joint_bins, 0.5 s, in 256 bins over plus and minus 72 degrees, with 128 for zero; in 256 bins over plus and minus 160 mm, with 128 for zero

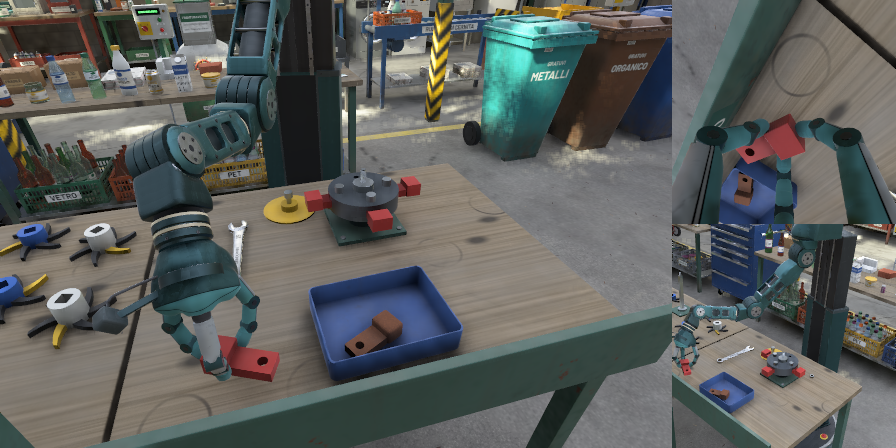R joints 4 40 62 24 -60 149, 676 10 83, 11 8 -99, -91 -39 -13, 37, tips 0 -29 152, 20 12 151, -25 14 152. Torso joints 692. Base. Camera 964 185 478, -82 -7 -57, -7 100 -3

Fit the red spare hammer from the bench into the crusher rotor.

128 128 129 128 127 128 39 128 128 128 128 128 128 128 128 128 128 128 128 128
